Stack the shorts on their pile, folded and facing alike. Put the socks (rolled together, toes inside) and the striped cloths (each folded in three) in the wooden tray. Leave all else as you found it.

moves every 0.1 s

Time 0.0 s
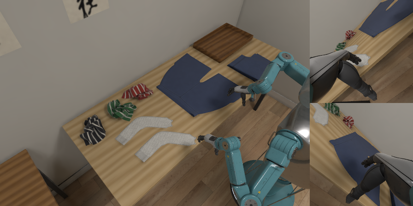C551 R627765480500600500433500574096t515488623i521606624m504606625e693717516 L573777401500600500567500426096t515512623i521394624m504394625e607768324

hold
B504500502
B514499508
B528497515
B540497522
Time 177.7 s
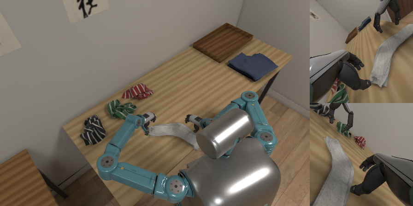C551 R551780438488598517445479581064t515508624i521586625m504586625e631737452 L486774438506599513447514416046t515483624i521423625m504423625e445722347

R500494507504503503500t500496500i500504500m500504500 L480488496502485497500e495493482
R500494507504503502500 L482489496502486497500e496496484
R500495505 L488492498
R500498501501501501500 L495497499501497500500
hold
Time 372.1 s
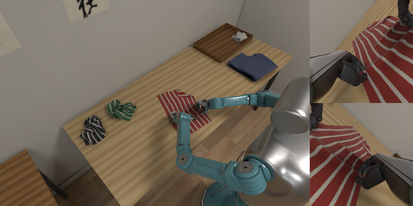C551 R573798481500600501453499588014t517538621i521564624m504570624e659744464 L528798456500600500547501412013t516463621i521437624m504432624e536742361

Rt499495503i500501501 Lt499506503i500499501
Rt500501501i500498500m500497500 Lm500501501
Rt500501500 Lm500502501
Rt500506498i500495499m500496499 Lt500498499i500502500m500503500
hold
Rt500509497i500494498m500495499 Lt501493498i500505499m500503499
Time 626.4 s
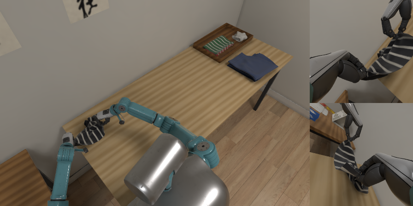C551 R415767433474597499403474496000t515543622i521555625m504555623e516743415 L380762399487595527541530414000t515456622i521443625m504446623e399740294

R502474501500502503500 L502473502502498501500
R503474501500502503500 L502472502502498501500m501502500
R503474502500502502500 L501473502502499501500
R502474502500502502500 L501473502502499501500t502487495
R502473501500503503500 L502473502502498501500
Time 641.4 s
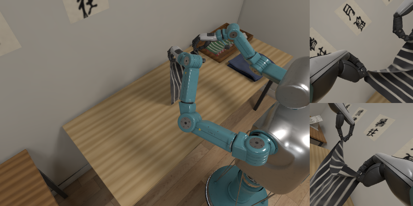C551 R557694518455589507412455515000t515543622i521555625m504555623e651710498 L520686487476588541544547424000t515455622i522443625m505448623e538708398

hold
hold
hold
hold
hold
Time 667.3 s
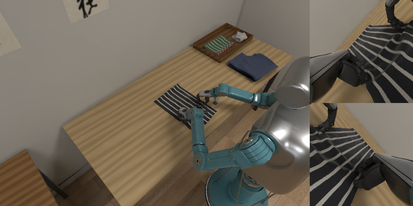C551 R578796498498600502419497559027t515526624i521568625m504568625e670759471 L542796463498600502559503419022t515472624i521435625m504434625e559758369

Rt500495500i500505500m500505500 L499500502t500506500i500494500m500494500
Rt500499500i500501500m500501500 Lt500501500i500499500m500499500
Rt500493500i500507500m500507500 L499500501t500507500i500493500m500494500
Rt500494500i500506500m500506500 L498500502t500508500i500492500m500493500
R500501500 L499501501
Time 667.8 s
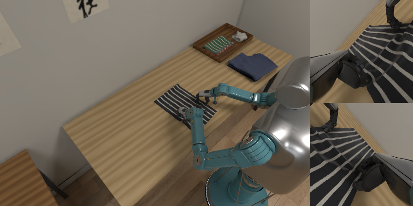C551 R578796498498600501419498559040t515519624i521575625m504575626e670759471 L542796464498600502559503419037t515479624i521427626m504427625e559758370

R500504500 L500503500499500500500
R500505499 L500505500
R500505499t500501500i500499500m500498500 L500505500t500499500i500502500m500501500
R500504500i500498500
R501503500t500502500i500499500 L500502499t500497500
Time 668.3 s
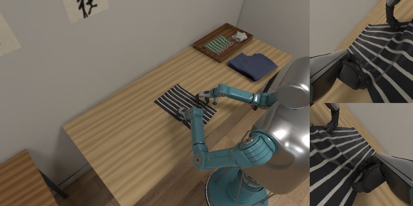C551 R578797498498600501419498559043t515518624i521576625m504575625e670759470 L542797464498600502559502419043t515482624i521425625m504424625e560758370

Ri500499500 L500502499t500496500i500502500
R501503499t501508499i500496499m500498499 L500502499t501489498i499506499m500503499
Rt500504500i500497500m500497500 L500502499t502482497i499511498m500506499
R501503499501500501500t501504500m500498500 L500502499t502481495i499512497m500507498
R502502500t500499501i500501501 L501501499t501486497i500510498m500506499
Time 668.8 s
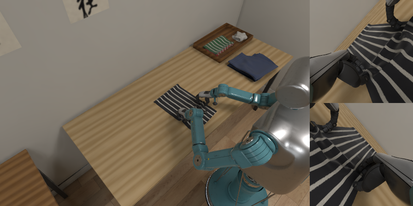C551 R578797498498600501419498559036t515521624i521572625m504572625e670759470 L542798463498600502559502419019t516466622i520435624m504430624e560758370

R502503500t501503500i500496500m500495500 Lt500491498i500507499m500506500
R501503500t500504500i500495500 L500500499501500500500i500505499m500505500
R502503499t500502500i500498500m500499500 L500500499t500496499i500504499m500505499
Rt501508499i500496499m500499499 Lt500498500i500503500m500504500
Rt500502500i500497500m500496500 L501500500
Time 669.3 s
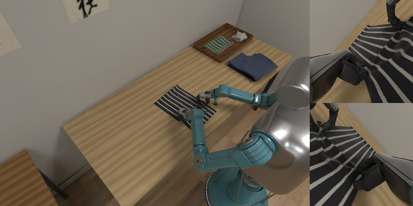C551 R579797497498600502419497559030t515524624i521569625m504569625e671759470 L542798463498600502559503419004t517458620i521442622m504437623e560758369

R501503500501500501500t500503500i500496500
Rt500502501i500497501 L501501499t500500501i500501500m500502500
R501503500t500503500i500498500m500498500 Lt499503502i500499501
Rt501500500 Lt499505502i500498501m500500501
Rt501506499i500495499m500497500 Lm500500501
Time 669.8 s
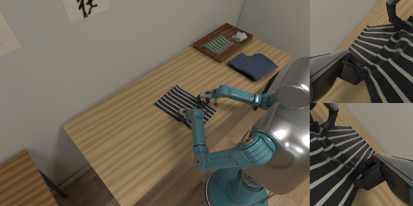C551 R579797497497600502419496559022t515527624i521564625m504564625e672760470 L543798462498600503559503419005t516461622i521442624m504439624e560759369

Rt500500501i501500500m501500500 Lt499504502
Rt500505499i500497499m500499499 Lt500503501i500499501
Rt501510498i500494499m500497499 Lt500503501
Rt500501500i500500501m500499500
Rt500501500i500501500
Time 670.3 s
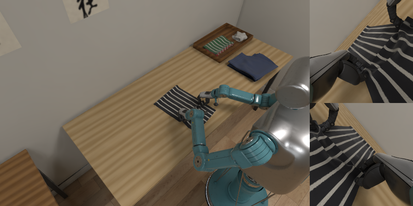C551 R579798497497600502419496559010t516535623i521559625m504561624e672760470 L543797463498600503559503419009t515464623i521441625m504439625e560759369

R501501500t499496502i500501501 L500501500t500503501
Rt500498500i500498499 Lt500501500
Rt500506498i499493498m500497499 Lt500496499i500503499m500501500
Rt500499500i499500500m500501500 Lt501493498i500505498m500502499
R500501500t500505500i500498500m500499500 Lt501493498
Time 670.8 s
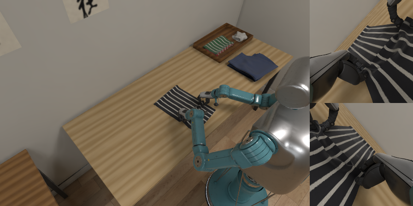C551 R580798497497600503419496559008t516536623i521557624m504561624e672760470 L543797462498600502559503419005t516461623i521443624m504440624e560759369

R500500500t501510497i500495498m500497499
Rt501515495i500490496m500495498 L500500500i500502500
Rt501513495i499491497m500495498 Lt501491497i500506498m500503499
Lt501489496i500507498m501504499
R500499499 Lt501488496i500508497
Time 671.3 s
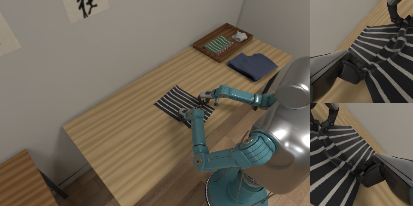C551 R580798497497600503419496559000t516541622i520555624m504557623e672760470 L543797462498600502559503419001t516459622i521444624m504442624e560759369

Rt501511496i500492497m500497500 Lm500504499
R500500500i500491497 Lt501488495i499509497
Rt501512495m500497499 Lm500504499
R500498500i500490496m500496498 L499498500t501488495
R499493500501500501500t501513495 L499493500502500501500t501487495
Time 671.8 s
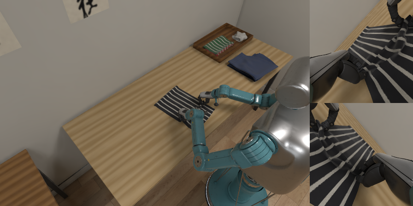C551 R580797497497600503419496559000t516541622i521554624m504556624e672760470 L543797462498600502559503419000t516458622i521445624m504444624e560759369

R499489501501500502500m500497499 L499489501503500502500i500510497m500503499
R499487501502500503500 L500487501503500502500i500510496m500503499
R499487501502500503500 L500487501502500502500t501486495
R499488500502500502500t501513495 L500488501502500502500i499510496m500504499e496498499
R500490501501500502500 L499489501502500502500e496498499
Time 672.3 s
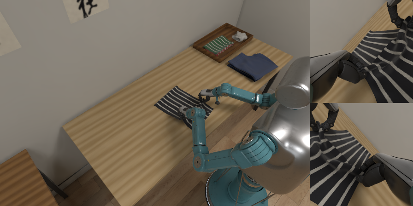C551 R579791498493600505419491559000t516541622i521554624m504557624e673760470 L542791463495600507559508419000t516458623i522445624m504444624e559758368

R500494501 Li499511496e498499499
Lt501486494
Rm500496498
Lt501485494m500504498
R500499500 L500499500501500500500
R498490502501500501500 L498490503502500501500i498512496
R495478505503500503500 L496478506503500502500
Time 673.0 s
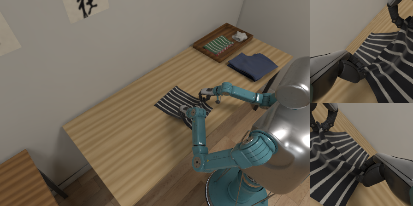C551 R579788498491599506420489558000t516542622i521554624m504556624e673760471 L542788464493599509558512420000t516458623i521444625m504445624e558758367

R493470507503501504500 L494470508504501502500m501504498
R493469508503501503500 L494469507504501503500m501504498
R493469507503501503500 L493469507503501503500i500512495
R494469507503501504500 L494469508504501503500
R494469507503501504500 L494469508504501502500
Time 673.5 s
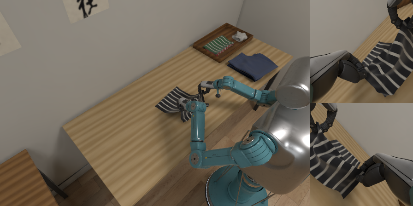C551 R575772502484598512422480559000t516542622i521554624m504556624e669756474 L538772468488598516556520420000t516459623i521445625m505445624e555754371

R493469507503501504500 L494469507504501502500
R492467509503500504500 L491468509504501503500e489487510
R490466511503500503500 L490466512503501503500
R489465512502500503500e489479520 L488465513503501502500
R489465512502500503500e491476523 L488465513504501502500
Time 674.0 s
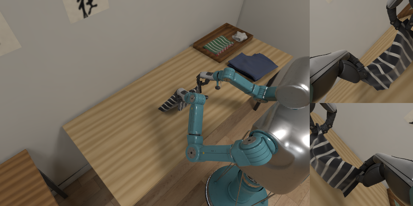C551 R570754507478596517423472558000t516542622i521554624m504556624e663750480 L533754473485596523554527420000t516459623i521445625m505445624e550748378

R490465513503500503500e490478518 L488465513504501502500
R489465513503500504500 L489465513504501502500
R489464512502500504500 L489465513504501502500
R489465512502500503500e488479512 L489465513504501503500
R490467511502500503500e492475516 L489467512503501503500
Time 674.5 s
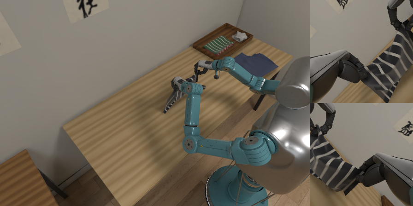C551 R564735514472594521425465557000t516542622i521554624m504556624e656739487 L527735480481594530551535421000t516459623i521445625m505445624e546739386

R492469510502500503500e493477513 L491469510502501502500
R493470509502500502500e491480508 L492470509502501501500
R493470508502500502500e489481505 L492470509503500501500
R492471508502501502500e492477509 L492470509503500501500
R492471508502501502500e495474511 L493471509502500501500
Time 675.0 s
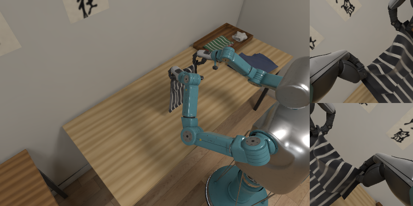C551 R559719519469592524427461556000t516542622i521554624m504556624e652727492 L522719486479592534549540423000t516459623i521445625m505445624e543729392

R493471509501500502500 L493471509502500502500
R493471508501500502500 L493471509502500502500
R495480505501500502500 L495480505
R498491502 L497492502501500500500
hold
